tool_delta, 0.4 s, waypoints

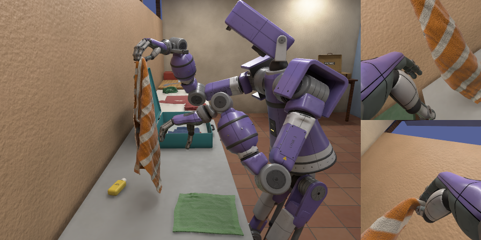R -159 57 1060, -56 67 -49, -44 -74 -50, 0, tips 15 46 121, 19 60 126, 4 57 124, -13 53 122. L -26 340 891, -34 94 4, 93 34 -11, 80, tips 15 1 125, 21 -94 126, 4 -94 125, -12 -95 122. Base. Camera 683, -1 28 96, 100 2 0

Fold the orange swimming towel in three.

R500500499500500500500t504522488i501478491m501492496r500501500 L500500500501500500500t500500500i500500500m500500500r500500500 B479442481
